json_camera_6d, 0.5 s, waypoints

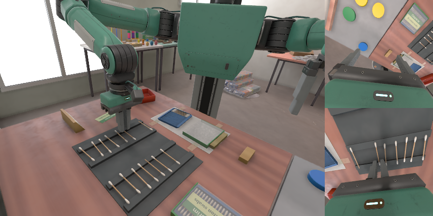R -120 57 540, -6 87 49, -69 32 -65, 10. L 301 11 301, -6 87 49, -94 -22 28, 110. Camera 351, 6 -87 -49
{"right": {"position": [-0.120, 0.057, 0.540], "rotation": [0.720, 0.377, -0.583, -0.691, 0.318, -0.649], "gripper": 0.010}, "left": {"position": [0.301, 0.011, 0.301], "rotation": [-0.346, 0.441, -0.828, -0.937, -0.216, 0.276], "gripper": 0.110}}

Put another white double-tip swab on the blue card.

{"right": {"position": [-0.121, 0.064, 0.543], "rotation": [0.720, 0.376, -0.583, -0.691, 0.314, -0.651], "gripper": 0.010}, "left": {"position": [0.301, 0.011, 0.301], "rotation": [-0.346, 0.441, -0.828, -0.937, -0.216, 0.276], "gripper": 0.110}}
